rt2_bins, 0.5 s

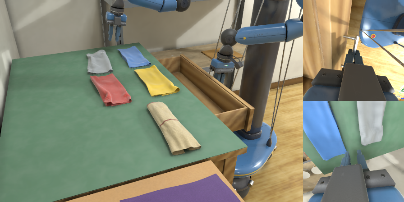R 604 -254 875, 20 -2 -98, 98 -7 20, 24. L 229 134 718, 15 -1 -99, -99 1 -15, 10. Base. Camera 919 1103 1312, -31 -81 -50, -93 36 -2

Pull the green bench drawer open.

0 128 128 128 128 128 128 190 118 129 128 128 137 128 254 128 128 128
